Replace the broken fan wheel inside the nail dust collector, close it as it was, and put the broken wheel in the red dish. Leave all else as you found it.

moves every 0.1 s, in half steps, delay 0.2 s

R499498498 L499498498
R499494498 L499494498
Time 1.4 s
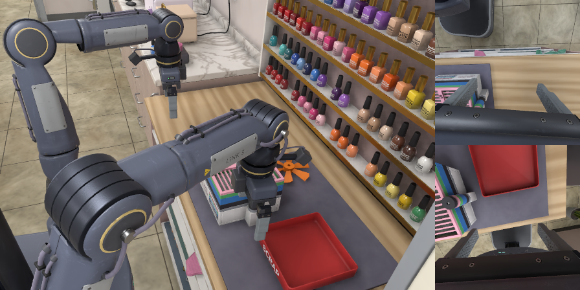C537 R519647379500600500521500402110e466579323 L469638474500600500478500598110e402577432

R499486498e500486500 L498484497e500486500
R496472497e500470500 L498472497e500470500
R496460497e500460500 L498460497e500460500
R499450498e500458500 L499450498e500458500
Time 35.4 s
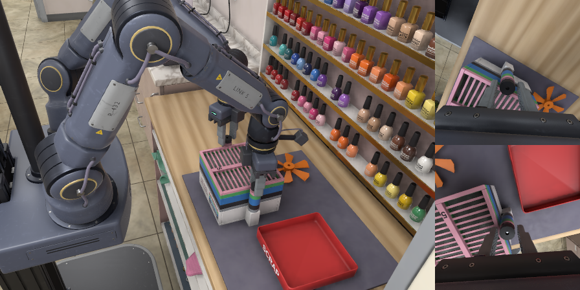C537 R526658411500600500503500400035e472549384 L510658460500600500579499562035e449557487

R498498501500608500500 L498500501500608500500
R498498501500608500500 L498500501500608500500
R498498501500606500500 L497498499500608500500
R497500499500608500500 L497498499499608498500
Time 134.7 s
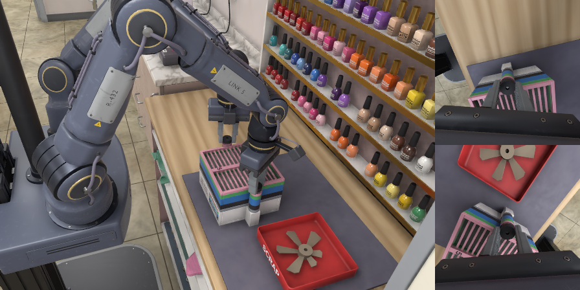C537 R526658411500600499435499424026e469548393 L510658460500600501600500492027e452561496

R497498499500608500500 L497500502500608500500
R497500499500608500500 L497500502500606500500
R497500499500608500500 L497500502500608500500
R498500501500608500500 L497500502500608500500
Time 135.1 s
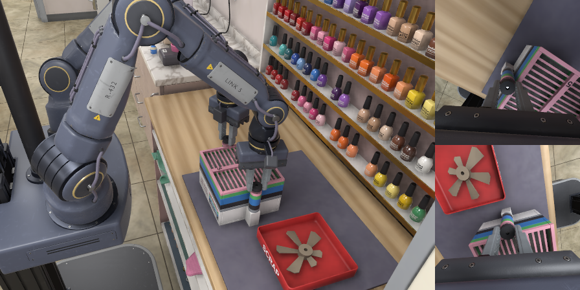C537 R526658411499600499400499495026e468548400 L510658460501600501563500423027e454565503

R498500501500606500500 L497500502500606500500
R498500501500608500500 L498500501500608500500
R498498501500596500500 L498500501500596500500
R498498501500556500500 L498500501500556500500
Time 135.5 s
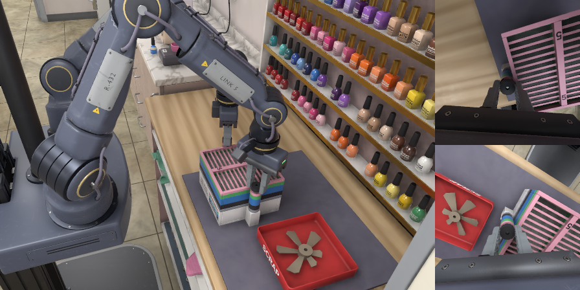C537 R526658411499600500428499570026e466549409 L510658460501600500487500401027e455569508

L498500501500520500500
hold
hold
R498498501500500500510 L498500501500500500510
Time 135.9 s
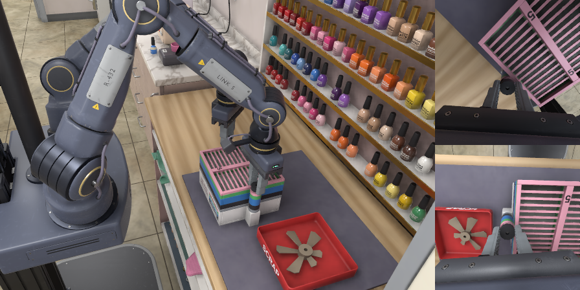C537 R526658411499600501457499590026e465551415 L510658460501600500453500412027e456572511

R498498501500500500509 L498500501500500500508
hold
hold
L497498499
hold
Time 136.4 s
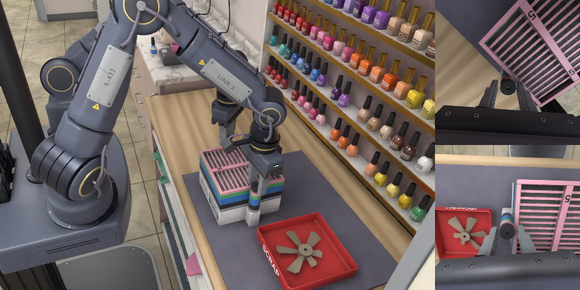C537 R527658412499600501457499590035e465551415 L510658460501600500453500412035e456572511

R497500499500490500500 L497498499500490500500
R497500499500450500500 L497498499500450500500
R497498499500412500500 L497498499500412500500
R496498497500396500500 L497498499500396500500
R497498499500394500500 L498498501500392500500
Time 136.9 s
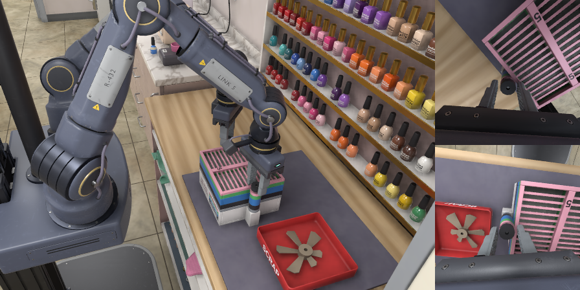C537 R526658412499600500443499582035e466550413 L510658460501600500468500405035e456571510

R498498501500394500500 L498498501500394500500
R500498500500392500500 L499498498500394500500
R499498498500392500500 L497498499501392502500
R497498499500396500500 L498500501501394502500
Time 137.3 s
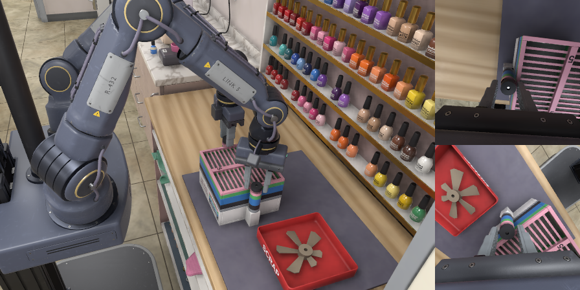C537 R526658412499600499401499517035e467549404 L510658460501600500545500410035e454566505

R497498502500394500500 L498500501502392499500
R498498501502394499500 L497498499502394499500
R497500499502392499500 L496498500500392500500
R497500499500392500500 L498498501500392500500
